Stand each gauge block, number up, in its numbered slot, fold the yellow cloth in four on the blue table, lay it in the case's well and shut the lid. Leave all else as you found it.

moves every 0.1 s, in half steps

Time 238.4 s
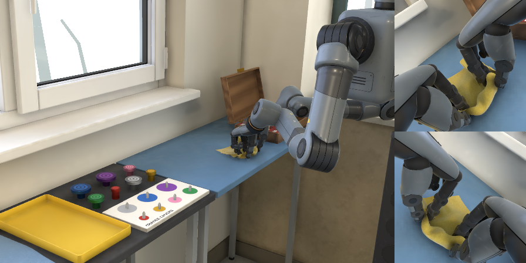C518 R556649683491599487404495528005t516534625i524554626m506557625r487540567e673609690 L547650666508599514566505425005t517464625i524449625m506437624r487460567e579607553

Rt502519493i499490496m500492496r500500499 Lt501490497i499507498m500503500
Rt504533485i499482492m500484492r500500497 Lt503474489i499516493m500511496r500500498
Rt507543476i498478488m500480488 Lt506461479i498523489m500518492r500500497
R502508501t507541477m500481489r500500497 L498506499t506459476i498526487m500516492
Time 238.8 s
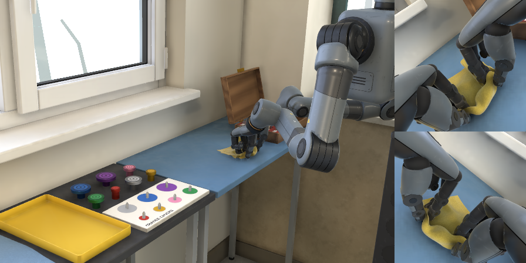C518 R556650683491599487404495528000t515538623i524553625m506555624r487540564e673609690 L547651666508599514566505425000t516462624i524447626m506446621r487460564e579607553

R502498501i498478489r500500497 L498496499t506459477r500500497
R503486502r500500497 L498484499r500500497
R502472504r500500497e499496512 L497472498t506463480i498525488m500509496r500500497
R501464503500502500500r500500497e498494513 L498464496t505469485i498521490m500506497r500500497
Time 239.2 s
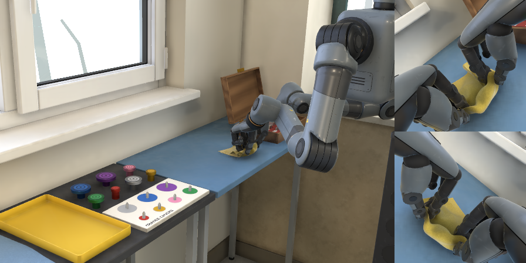C518 R556646683491599487404495529000t513540623i524552625m506556624r487540560e673609691 L547646665509599514566505425000t516461624i524447626m506447621r487460561e578607553

R501468503t509538479m500480489 L499468497t504472487i498520491m500504498
R502476504r500501498 L497476498499498502500t505468485i498522491m500506497r500499497
R502486504r500501498 L497488498t506465482i498524489m500508496
Lt507461479i498526488m500510495
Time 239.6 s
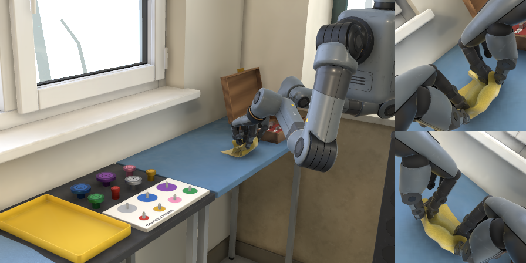C518 R556641683491599487404495529000t512540622i524552625m506556625r487541558e673608692 L547642665508599514566505425000t516462624i524448625m506446622r487459558e578607553

Rr500501499 L499500497t507459477i498526487m500511494r500499499
Le491498496
Rr500501499 Lr500499499
Lr500499499
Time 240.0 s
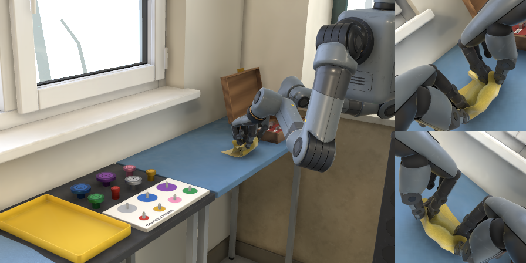C518 R556641683491599487404495529000t512540622i524552625m506556625r486542557e673608693 L547642665508599514567505426000t516461624i524447626m506447621r487458557e577607553

hold
hold
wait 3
R503480507 L498482503
R504458512 L500460510500502500500
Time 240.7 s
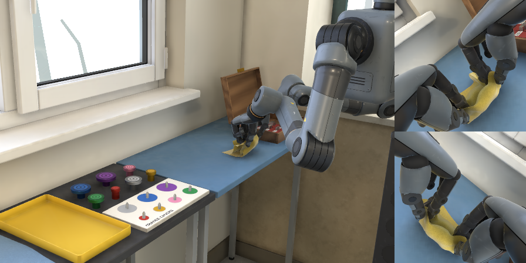C518 R557638684491599487405495529000t512540622i524552625m506556625r486543556e673608693 L547639666508599514566505425000t516461624i524447626m506447621r486457556e576607554

R505438521502502501500 L501438516
R506422523 L502422521498504499500
R507414525 L503414524
R507414529 L503414527499504502500
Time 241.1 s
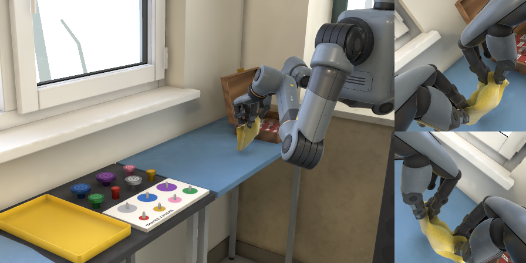C518 R558624688490599488405494530000t512540622i524552625m506556625r486543556e671606697 L548625670509599513565504424000t516461624i524447626m506447621r486457556e571608561

R509422543501502498500 L506422541502504501500
R513434558502502497500 L510434556504504498500
R517452575503502495500 L512452574502504497500
R519468589506504495500 L516468586505506496500
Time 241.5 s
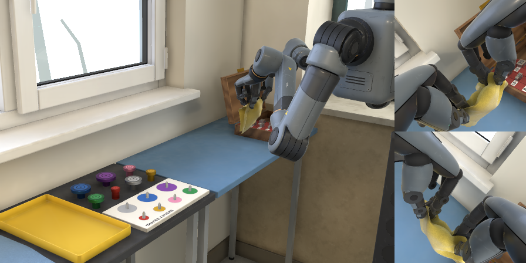C518 R561609702492599490405496532000t512540622i524552625m506556625r486543556e668602704 L550610685511598515562505422000t516461624i524447626m506447621r486457556e565609578

R520480594508504496500 L517478592506504495500
R522484595508504496500 L516482593508504496500
R523488596506504495500 L517486595507504497500e484482576
R525492597508504496500 L520490594507504497500e466470567
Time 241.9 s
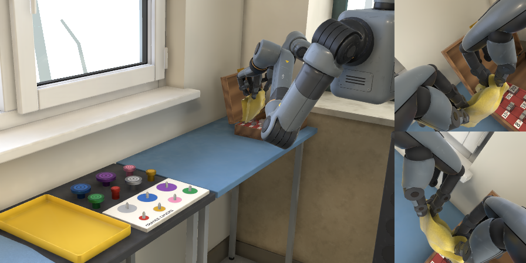C518 R565606722495600495406497535000t512540622i524552625m506556625r486543556e671598710 L555606706515597520560507420000t516461624i524447626m506447621r486457556e562607596

R525496597507502497500 L523494596508502498500e458462561
R528500597507502497500 L523498596508502498500e461458560
R529502595508502498500 L526500593508502498500e461452560
R529504595507502500500 L527502591509502501500e459444559
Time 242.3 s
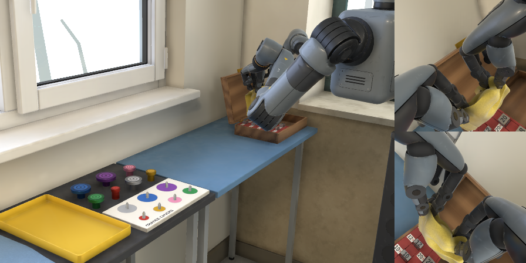C518 R571606743496600500407497536000t512540622i524551625m506556625r486543556e676593714 L560606727516596524559510420000t516461624i524447626m506447621r486457556e553597610

R530506591507502500500 L526504589509502501500e461438560
R527506587508502498500 L523502586508502498500e468434561
R525504583507502500500 L522502581508502498500e482436561
R524504578507502500500 L520502577507502500500e504450558
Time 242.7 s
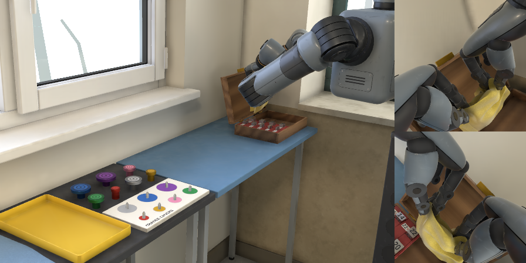C518 R576607762496600505407495537000t511540622i524551625m506556625r486543556e679589717 L565607746516594529557515419000t516461624i524447626m506447621r486457556e547583624

R525504573507502500500 L520502572507500500500e525468556
R523504569506500499500 L519500567506500499500
R520502560506500499500 L515500556506502499500
R514502543 L512500542
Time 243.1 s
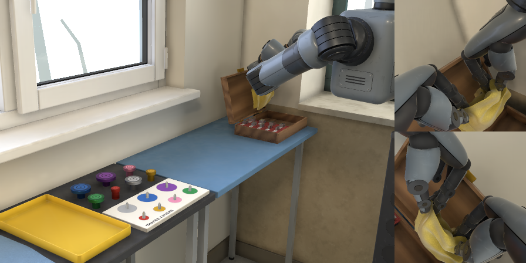C518 R581607776497600508407494537000t511540622i524551625m506556625r486543556e679586720 L569608760517593532557517419000t516461624i524447626m506447621r486457556e554577635

R509502523 L504500522
L501498506
L498498499
L497498498502500501500
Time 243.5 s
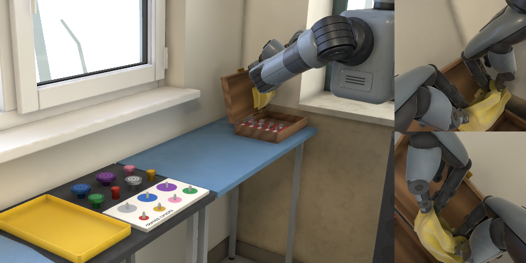C518 R581607777497600508407494537000t511540622i524551625m506556625r486543556e679586721 L570608762517593532557517420000t516461624i524447626m506447621r486457556e556576638

hold
L498500499
hold
R500500500
hold
R500502500
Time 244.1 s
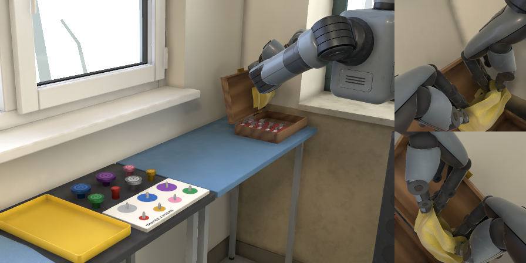C518 R581607778497600509407494537000t511540622i524551625m506556625r486543556e679586721 L570608762517593533557518420000t516461624i524447626m506447621r486457556e556576637

R499516494499500504500 L497514493498500503500
R499532487497500508500 L497532486495498507500
R503546482496500509500 L498544482495498511500
R505552479495498511500 L502552480494498513500
